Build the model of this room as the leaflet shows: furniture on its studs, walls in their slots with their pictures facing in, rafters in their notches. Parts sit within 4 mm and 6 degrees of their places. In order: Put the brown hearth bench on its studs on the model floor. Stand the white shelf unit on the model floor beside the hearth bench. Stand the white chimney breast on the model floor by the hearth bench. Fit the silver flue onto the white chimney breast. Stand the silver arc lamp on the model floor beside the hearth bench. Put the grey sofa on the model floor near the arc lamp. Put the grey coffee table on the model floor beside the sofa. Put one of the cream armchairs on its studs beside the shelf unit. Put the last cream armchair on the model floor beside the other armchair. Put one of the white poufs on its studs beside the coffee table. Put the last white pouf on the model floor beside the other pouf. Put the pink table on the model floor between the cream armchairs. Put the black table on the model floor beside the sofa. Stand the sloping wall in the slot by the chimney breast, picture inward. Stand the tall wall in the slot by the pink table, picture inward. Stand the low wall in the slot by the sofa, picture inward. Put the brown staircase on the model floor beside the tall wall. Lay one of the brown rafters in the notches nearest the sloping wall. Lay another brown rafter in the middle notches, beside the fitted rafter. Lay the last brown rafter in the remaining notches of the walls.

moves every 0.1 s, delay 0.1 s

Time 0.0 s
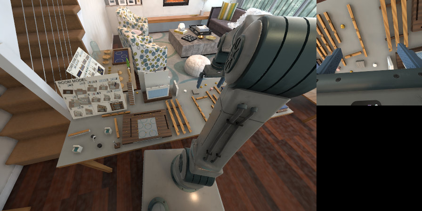C552 R571605371501600501400501495110e541521291 E498552

hold
B500500503
B500500511
B499500523
R499500500 B499500535
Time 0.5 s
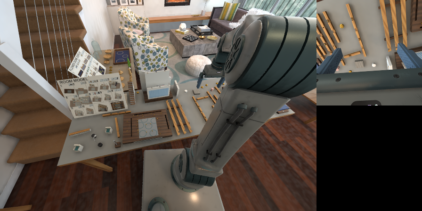C552 R571605371501600501400501495110e541521291 E498552

B499500545
B499500554
R499500501 B498500562
B498500569
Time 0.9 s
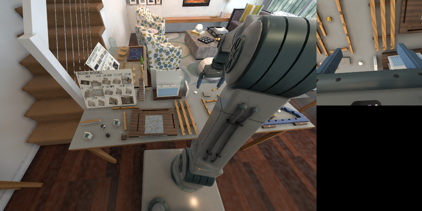C552 R571605371501600501400501495110e541521291 E498552

B498500574
B498500578
B498500581
B498500582
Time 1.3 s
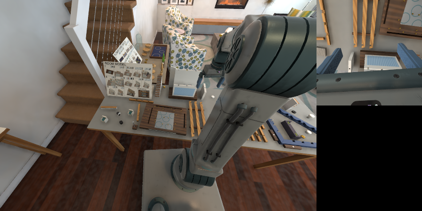C552 R571605371501600501400501495110e541521291 E498552

B498500581
B498500579
B498500575
B498500569
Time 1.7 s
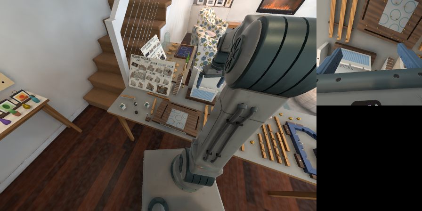C552 R571605371501600501400501495110e541521291 E498552

B498500561
B499500552
B499500543
R501500500 B499500533
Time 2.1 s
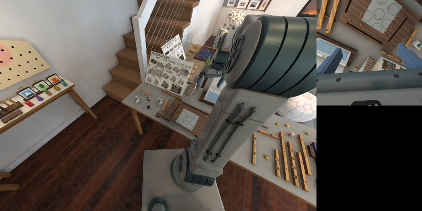C552 R571605371501600501400501495110e541521291 E498552

B499500522
B500500510
R501500500 B501500506
B505500511
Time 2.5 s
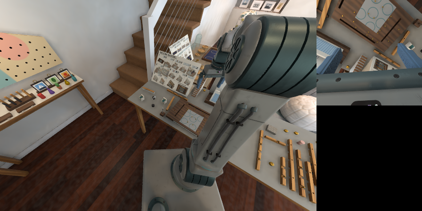C552 R571605371501600501400501495110e541521291 E498552

B509500522
R499500501 B514500534
B518501545
R499500500 B521501554
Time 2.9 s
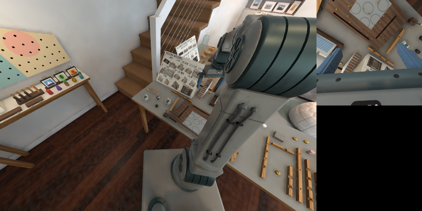C552 R571605371501600501400501495110e541521291 E498552

B524501561
R499500500 B527502567
B530502574
B532502578
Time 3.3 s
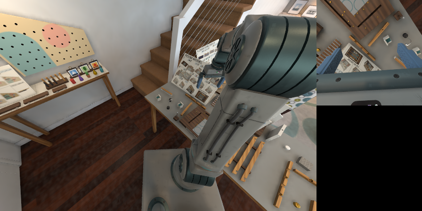C552 R571605371501600501400501495110e541521291 E498552

B532502579
B532503582
B532503581
B532503578
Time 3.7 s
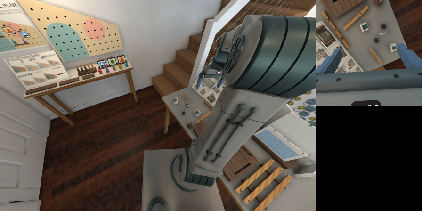C552 R571605371501600501400501495110e541521291 E498552

B530502572
B528502568
B526502563
B523502556
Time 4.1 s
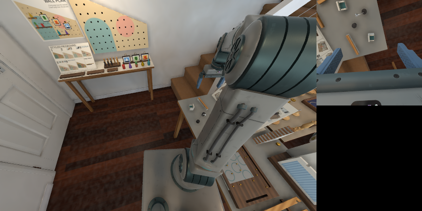C552 R571605371501600501400501495110e541521291 E498552

B519501546
B514501535
B510501526
R501500500 B506501517
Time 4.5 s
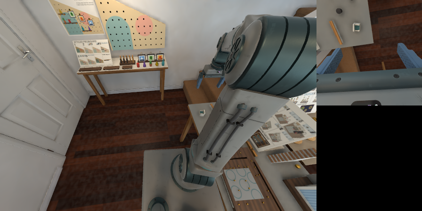C552 R571605371501600501400501495110e541521291 E498552

R502500499
hold
hold
hold
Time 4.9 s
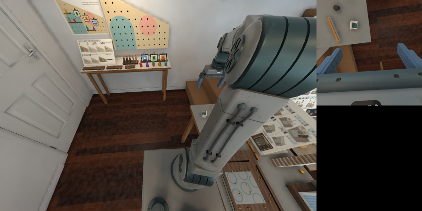C552 R571605371501600501400501495110e541521291 E498552

R499500501
hold
hold
hold
B500500500
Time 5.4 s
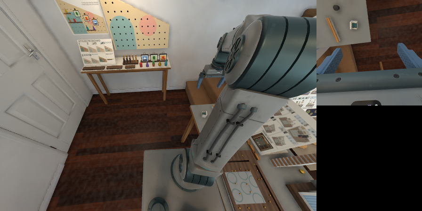C552 R571605371501600501400501495110e541521291 E498552

E491500
E472499
E443498
E413497
E384496
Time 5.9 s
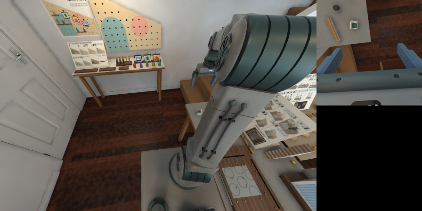C551 R551605379501600501402501481110e533521296 E490552

E361495
E345495
E336494
E335494
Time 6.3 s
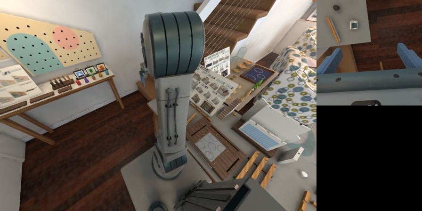C550 R462605383500600501429501430110e493521304 E456551

E343495
E359495
E382496
E410497
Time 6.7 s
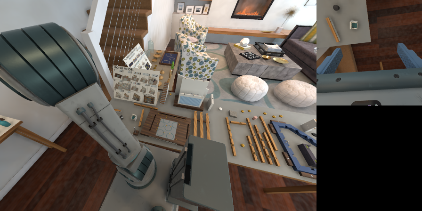C549 R379605328499600501487501401110e452522284 E418549

E443498
hold
hold
hold
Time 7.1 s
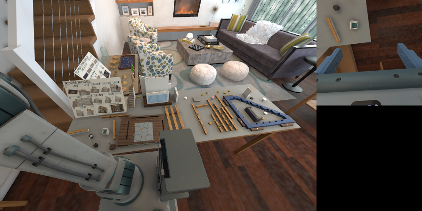C548 R359606295499600501512501401110e441522271 E403549

hold
hold
hold
R501508510500499500460
R501517521500498500460
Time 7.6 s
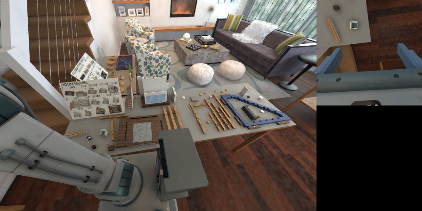C548 R359607295499600501514501401095e440522271 E403549

R502527532500498500461
R502533540500497500500
R503536545500497500500
R503537546500497500500
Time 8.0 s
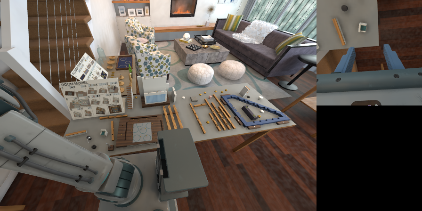C548 R359620311500600500518500402056e431525275 E403549

R503538546500497500500
R502538545500496500500
R502538545500496500500
R502538544500497500500
